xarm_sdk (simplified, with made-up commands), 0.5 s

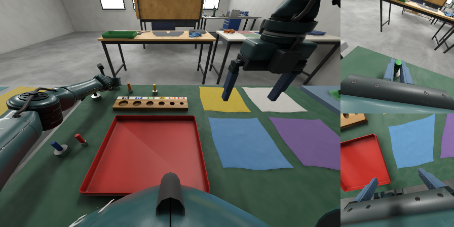R 365 -201 258, 0 0 -100, 0 -100 0, 110. L 811 355 54, 88 13 -46, 15 -99 0, 16. Base. Head 0 43. Camera 112 0 431, 73 0 -68, 0 -100 0
right.set_servo_cartesian([365.1, -200.7, 258.4, 180.0, 0.0, 0.0])
right.set_gripper_position(850)
left.set_servo_cartesian([811.2, 355.3, 54.1, 179.9, -62.8, 8.9])
left.set_gripper_position(121)
base.move(0.0, 0.0, 0.0)
head.move(0.1, 43.0)

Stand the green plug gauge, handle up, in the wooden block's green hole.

left.set_servo_cartesian([808.3, 355.1, 75.8, 179.9, -62.8, 8.9])
left.set_gripper_position(73)
base.move(-0.1, 0.0, 0.0)
